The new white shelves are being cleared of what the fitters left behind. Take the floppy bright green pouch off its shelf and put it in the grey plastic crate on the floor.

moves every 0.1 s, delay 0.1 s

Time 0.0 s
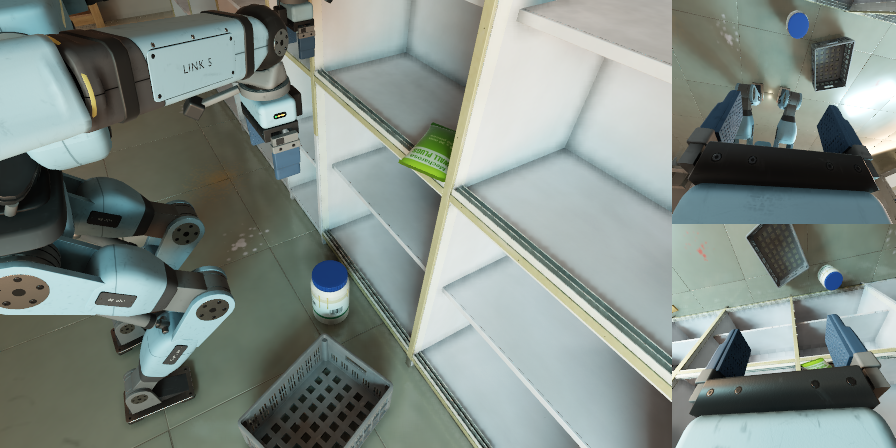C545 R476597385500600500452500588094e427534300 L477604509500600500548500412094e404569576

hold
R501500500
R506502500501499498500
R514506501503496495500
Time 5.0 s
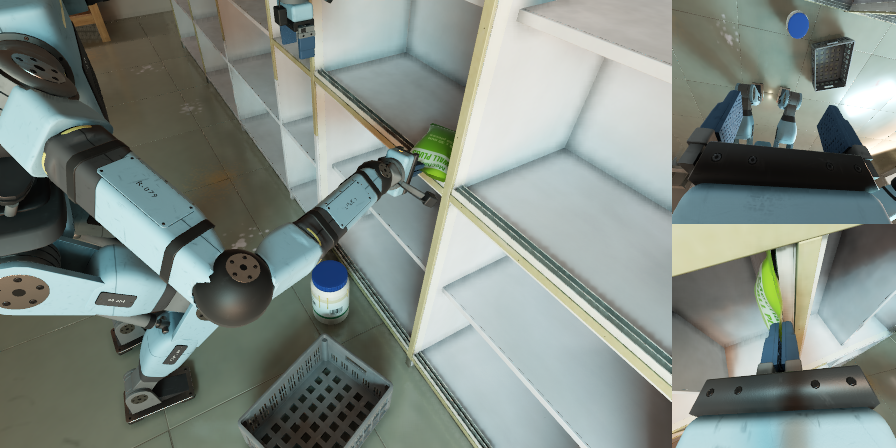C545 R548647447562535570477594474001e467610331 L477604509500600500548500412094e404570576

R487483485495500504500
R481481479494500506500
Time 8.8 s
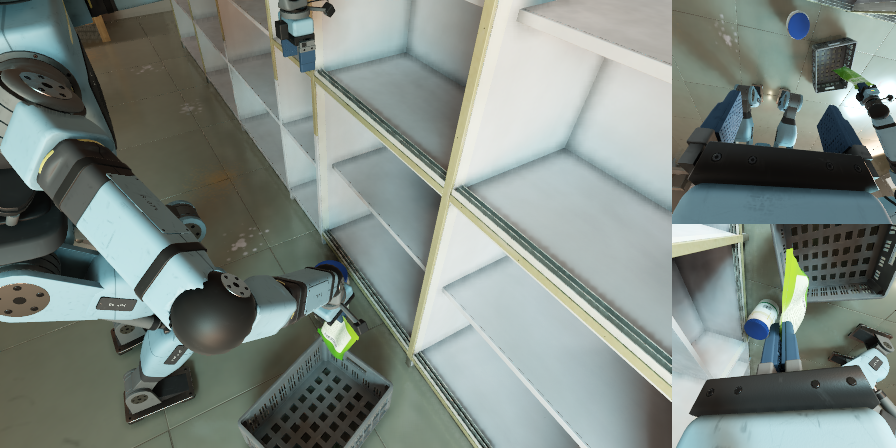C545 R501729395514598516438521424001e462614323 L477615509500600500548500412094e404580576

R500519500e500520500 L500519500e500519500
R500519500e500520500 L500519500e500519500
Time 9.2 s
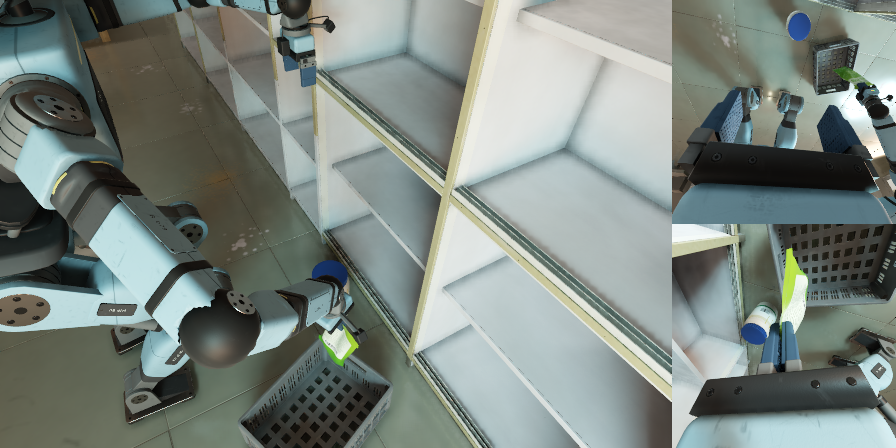C545 R501738395514598516438521424001e462623323 L477624509500600500548500412094e404589576

R500518500e500519499 L500519500e500519500
R500520500e500521500 L500520500e500521500
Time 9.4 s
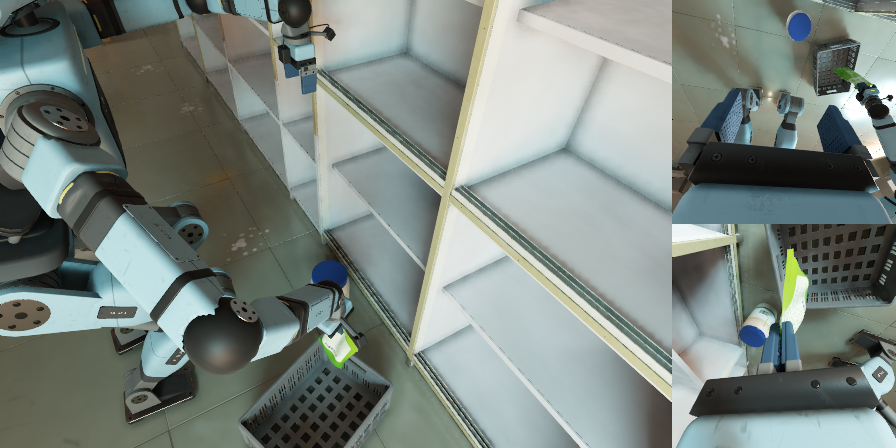C545 R501742395514598516438521424001e462628323 L477629509500600500548500412094e404593576

R500521500e500521500 L500521500e500521500
R499521500e500521500 L500521500e500521500
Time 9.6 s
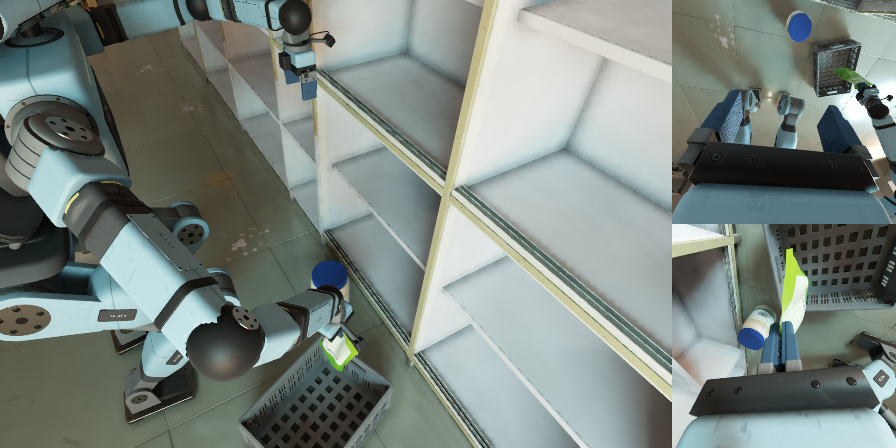C545 R501746395514598516438521424001e462630323 L477632509500600500548500412094e404595576

R500520500e500521500 L500520500e500521500
R500519500e500520500 L500520500e500520500
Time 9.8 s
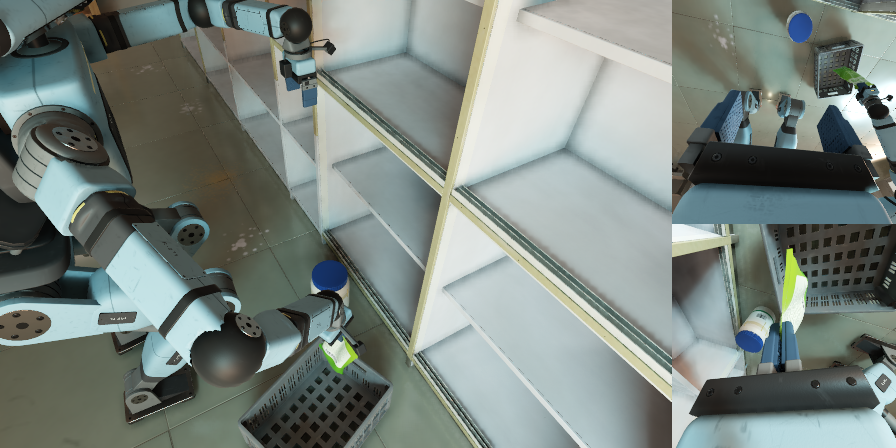C545 R501750395514598516438521424001e462635323 L477637509500600500548500412094e404600576

R500520500e500520500 L500520500e500520500
R500519500e500520500 L500519500e500520500
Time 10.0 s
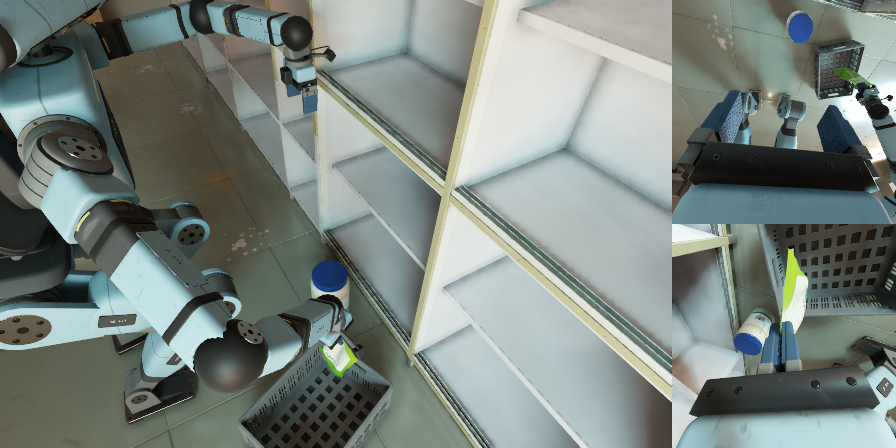C545 R501756395514598516438521424001e462642323 L477643509500600500548500412094e404607576

R500516500e499518498 L500516500e500518500
R500510500e499513497 L500510500e500513500
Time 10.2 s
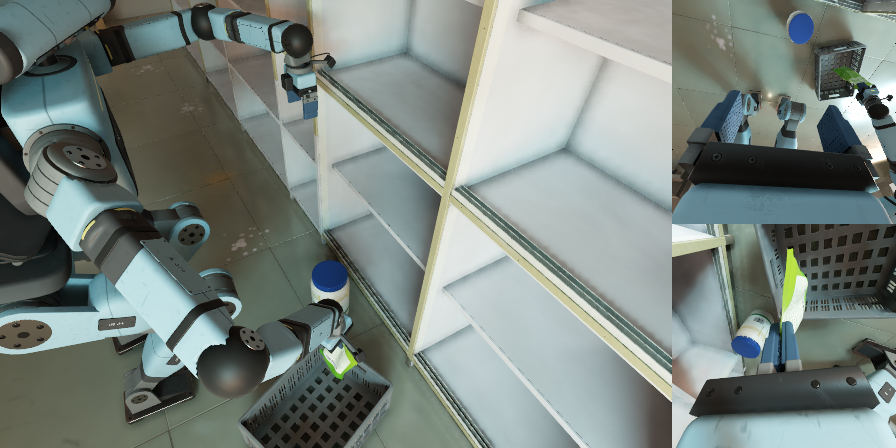C545 R501759395513598516438521424001e462644323 L477646509500600500548500412094e404609576

R500504500 L500504500
hold
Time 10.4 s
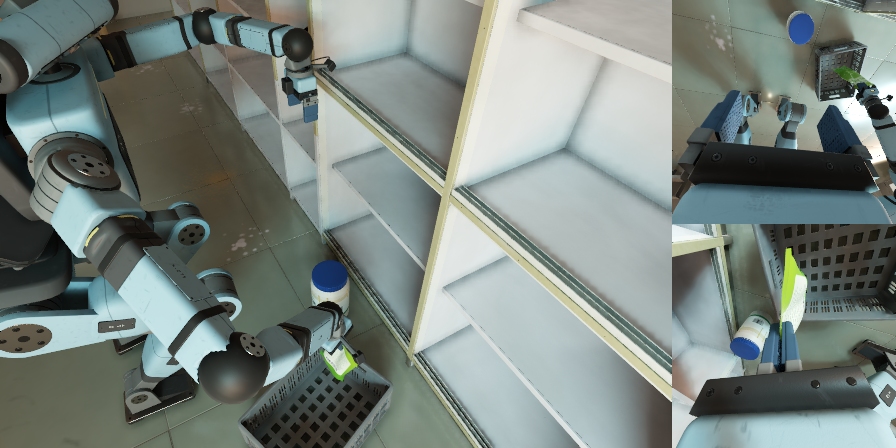C545 R501761395514598516438521424001e462647322 L477647509500600500548500412094e404612576

hold
hold
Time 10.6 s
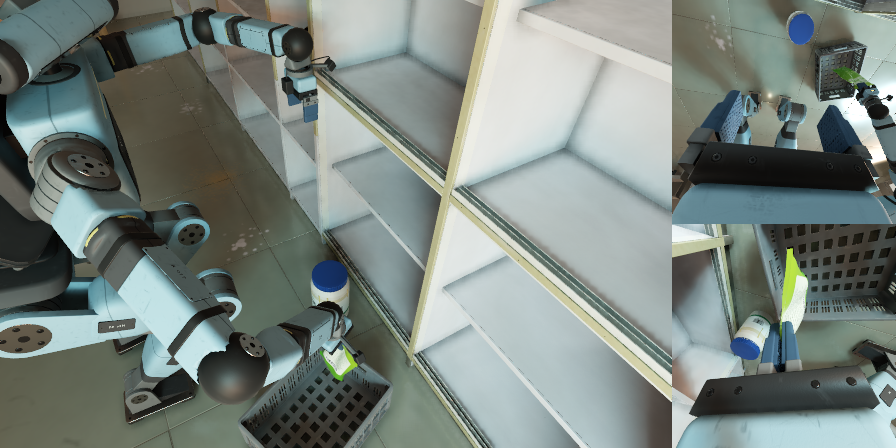C545 R501761395514598516438521424001e462647322 L477647509500600500548500412094e404612576

hold
hold
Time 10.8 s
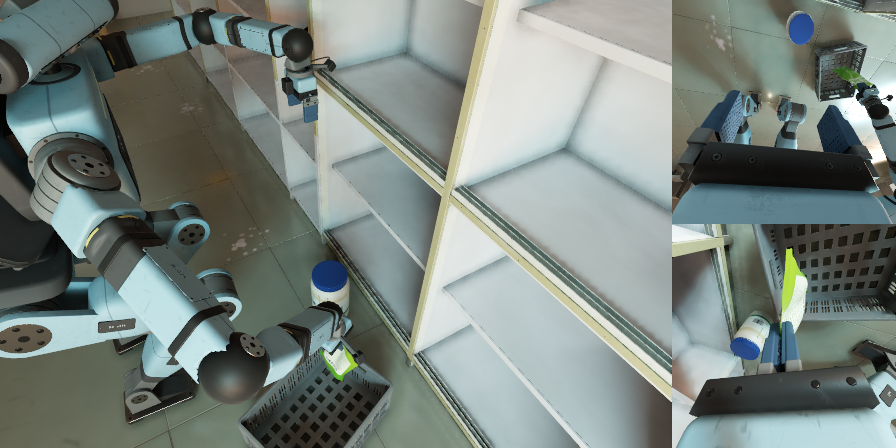C545 R501761395514598516438521424001e462647322 L477647509500600500548500412094e404613576

R500502500
R500508501
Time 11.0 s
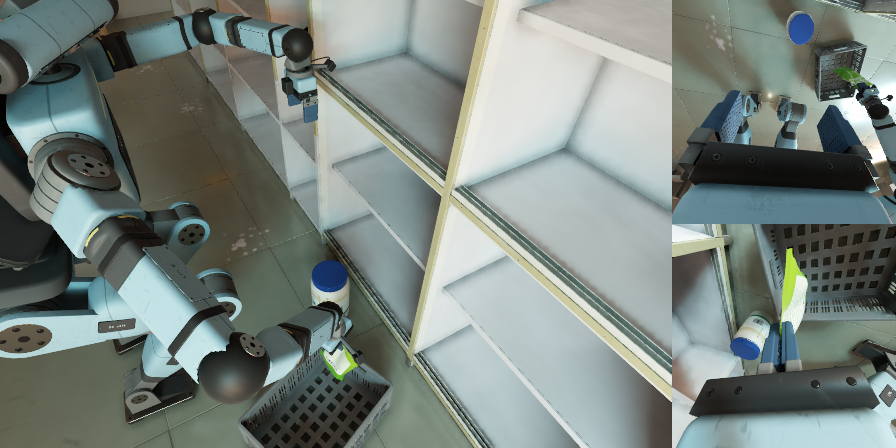C545 R501761395514598516438521424001e462647322 L477647509500600500548500412094e404613576

R501516502
R502526503
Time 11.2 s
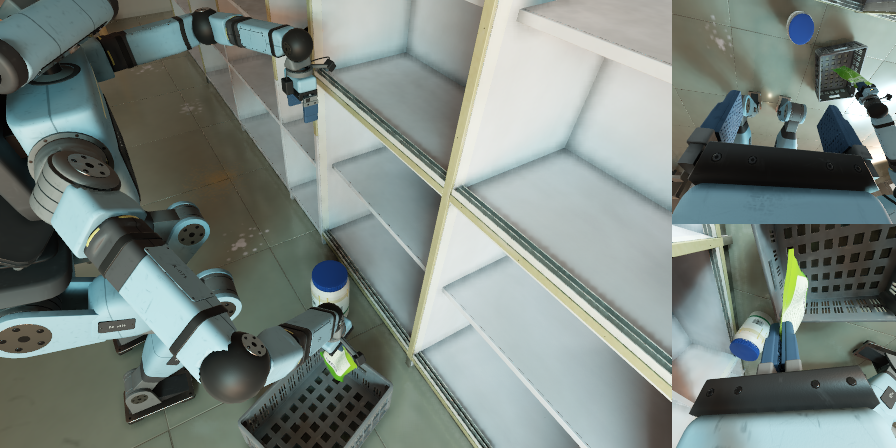C545 R501763395514598516438521424001e462648323 L477647509500600500548500412094e404613576

R504535503
R504544504
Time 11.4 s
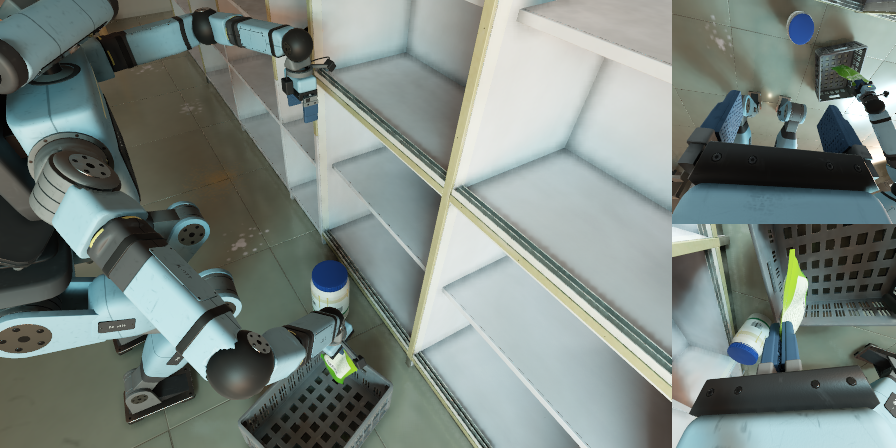C545 R502772396513598516438521424001e464654328 L477647509500600500548500412094e404613576

R504549504500501500500
R504551504
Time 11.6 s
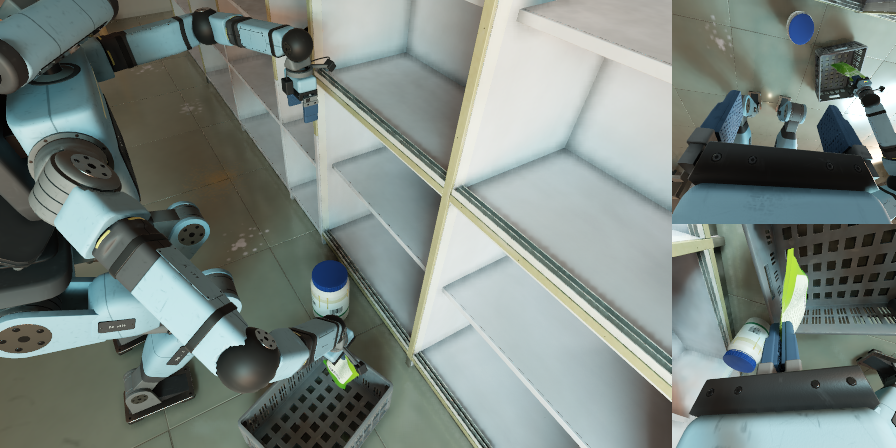C545 R503783397513598516438521425001e464662334 L477647509500600500548500412094e404613576

R503550502
R495548495500501500500
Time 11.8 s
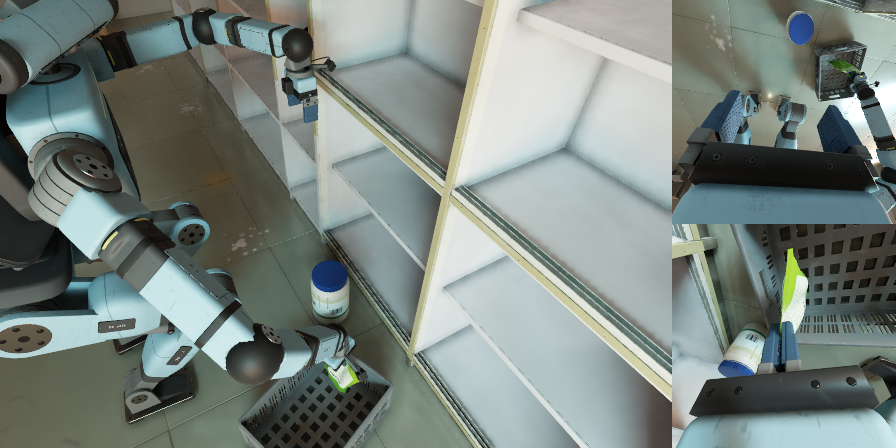C545 R503792398513598516437521425001e465665337 L477647509500600500548500412094e404613576

R487543486
R479534477e490516504
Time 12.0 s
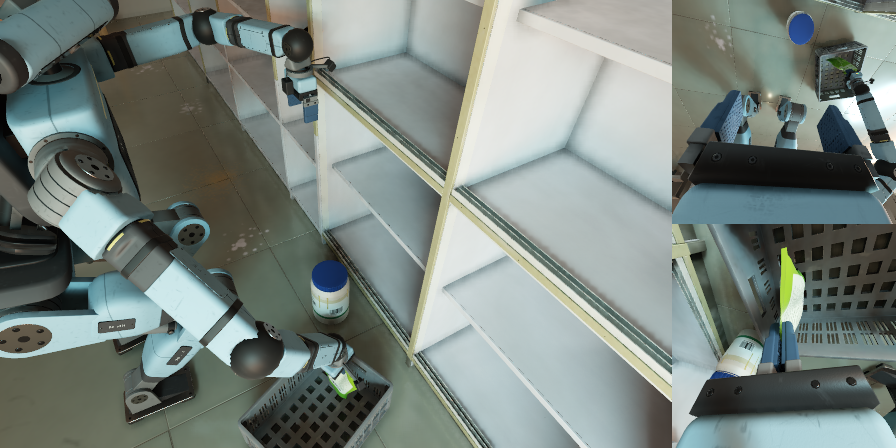C545 R502802396513598516437521425001e463673343 L477647509500600500548500412094e404613576

R473525470
R470518467
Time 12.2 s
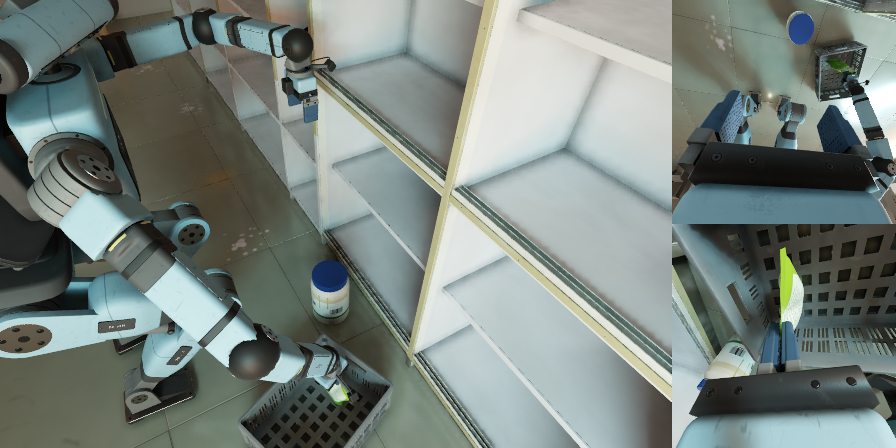C545 R496809390513598516437521425001e461677344 L477647509500600500548500412094e404613576

R469516467
R471519470501500499500
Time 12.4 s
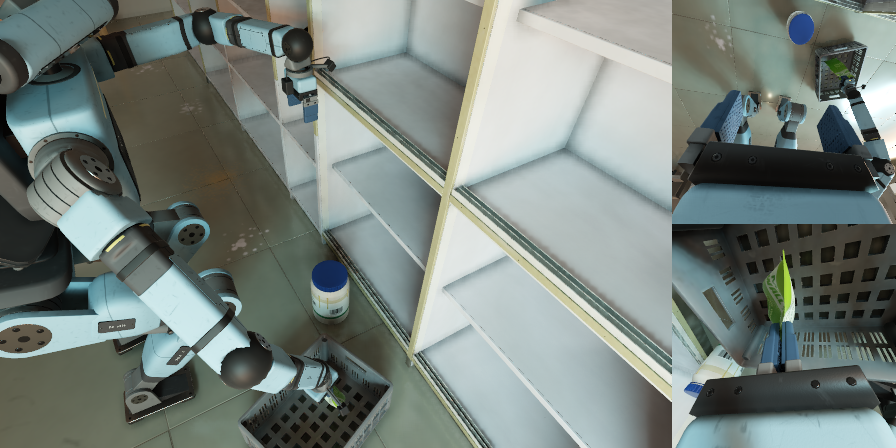C545 R488814381513598516437521425001e456679339 L477647509500600500548500412094e404613576

R475522473
R480524478501500499500
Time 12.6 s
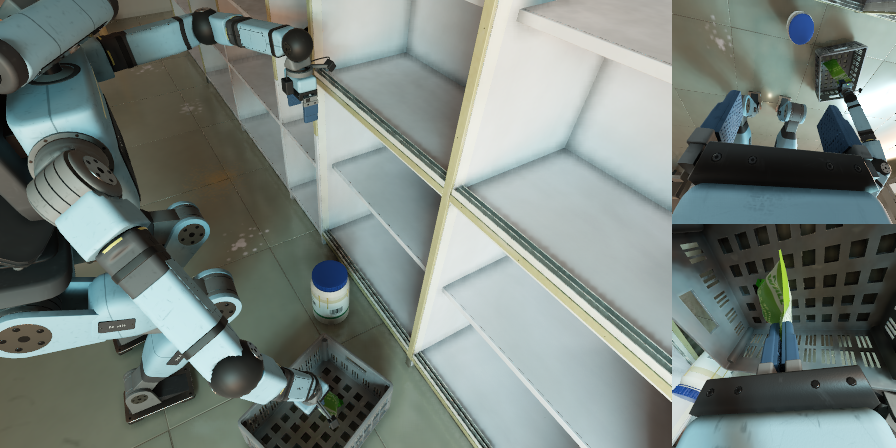C545 R483818376514598517437522426001e454680338 L477647509500600500548500412094e404613576

R483527483502500498500
R486530487503500498500
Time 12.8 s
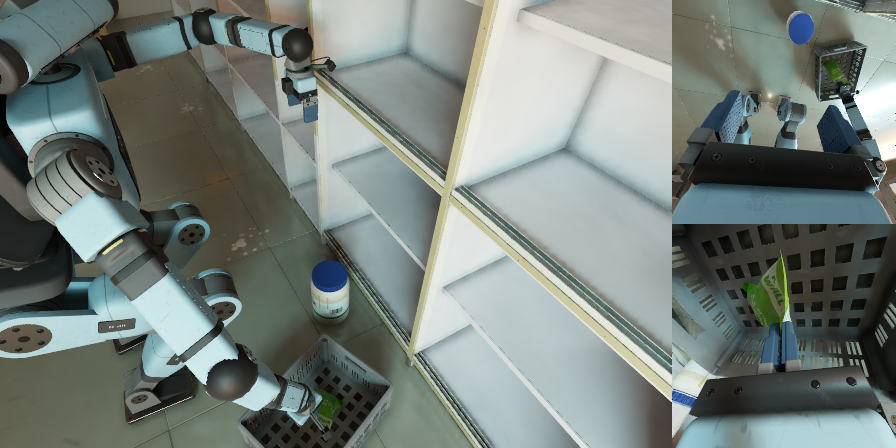C545 R479823372515597518437523426001e451683338 L477647509500600500548500412094e404613576

R489532489502500498500
R492532492502500498500
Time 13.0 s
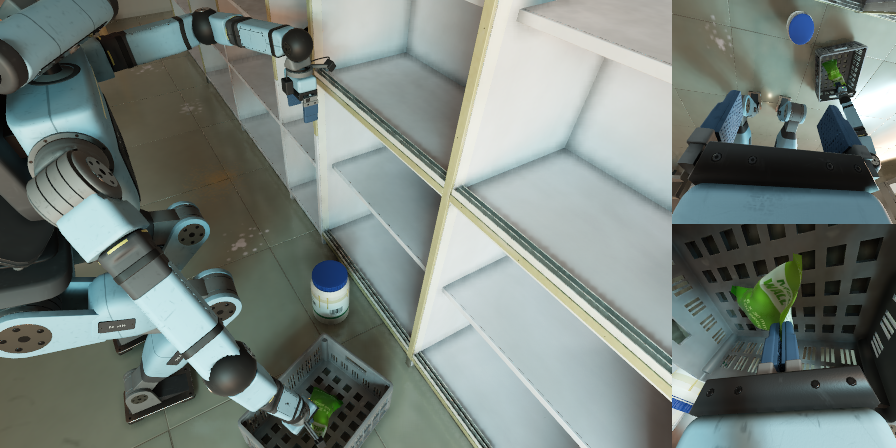C545 R476830369517597520438526426001e449688342 L477647509500600500548500412094e404613576

R492531493502500498500
R496523495502500498500
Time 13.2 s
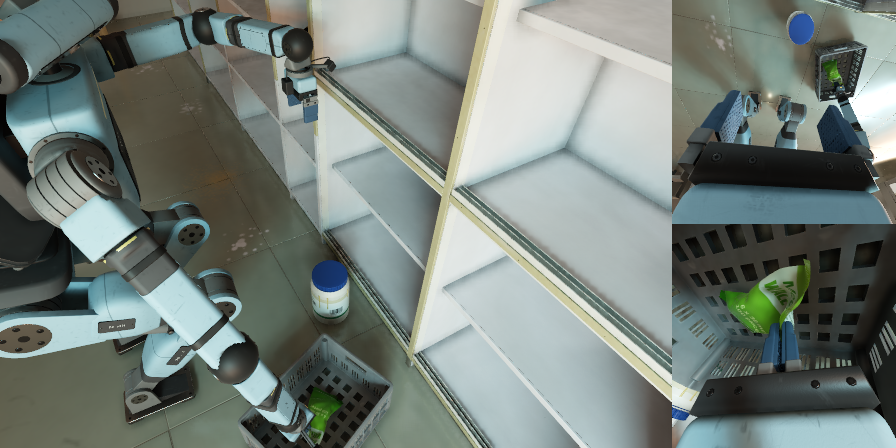C545 R474837367518596522438528427001e448693351 L477647509500600500548500412094e404613576

R496516496
R498508498500500499500
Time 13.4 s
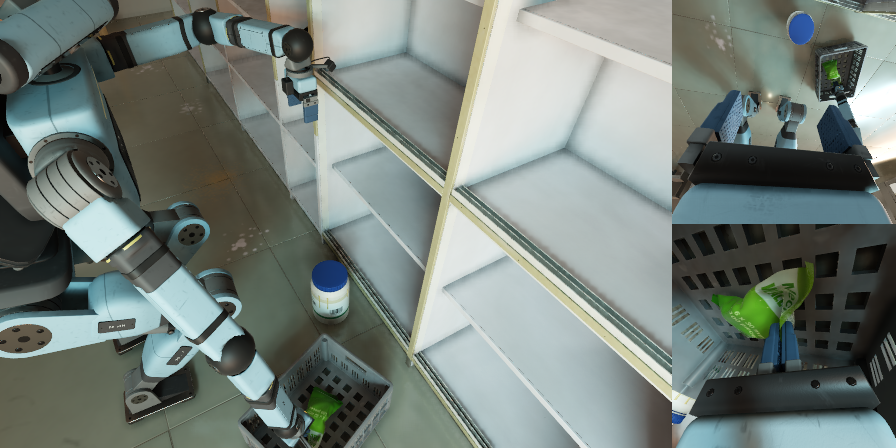C545 R473842366519595524439530427001e444699358 L477647509500600500548500412094e404613576

hold
R500501499
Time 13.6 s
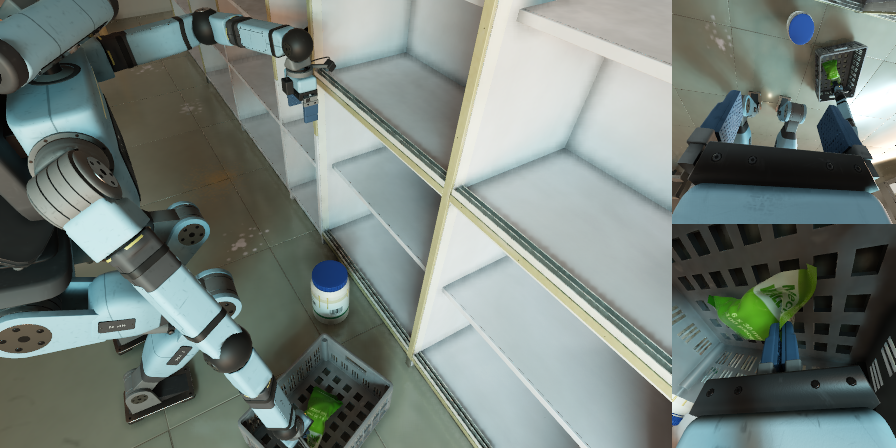C545 R473843366520595524439531427001e442702360 L477647509500600500548500412094e404613576

hold
hold
